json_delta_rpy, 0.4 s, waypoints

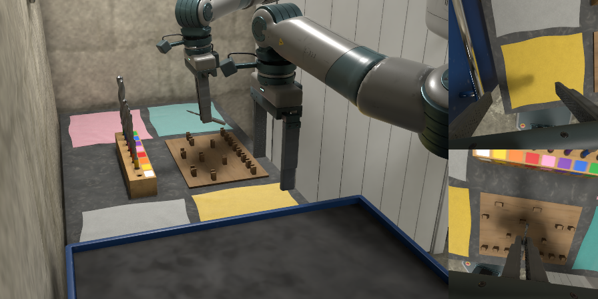R 652 -87 925, -8 -2 -100, 25 -97 0, 9. L 531 263 954, 0 0 -100, 25 -97 0, 128. Camera 656 1120 1378, -4 -91 -41, -100 4 -1

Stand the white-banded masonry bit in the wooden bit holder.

{"right": {"position": {"x": 38.1, "y": 79.2, "z": 24.5}, "rotation": {"roll": 8.5, "pitch": -28.7, "yaw": -2.3}, "grip": 0.00}, "left": {"position": {"x": -0.1, "y": 0.1, "z": 0.1}}}
